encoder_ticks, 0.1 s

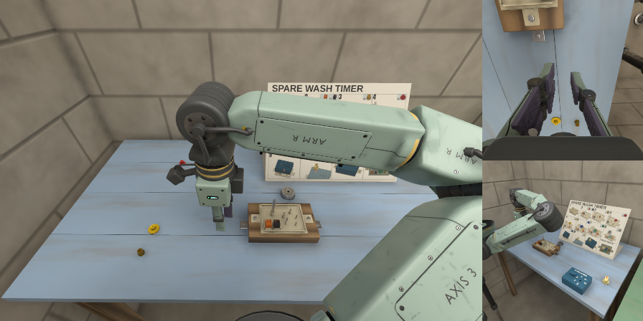R joints 43 112 -60 136 -54 93 -7, 453 154 102, 1 0 -100, -96 -29 -1, 22. Torso joints 559. Base. Camera 235 29 477, 71 26 -65, 35 -94 0
2542,3320,1369,3600,1436,3110,1972,22,559,0,0,2048

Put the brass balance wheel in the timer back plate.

2406,3318,1351,3585,1425,3105,2111,22,559,0,0,2048
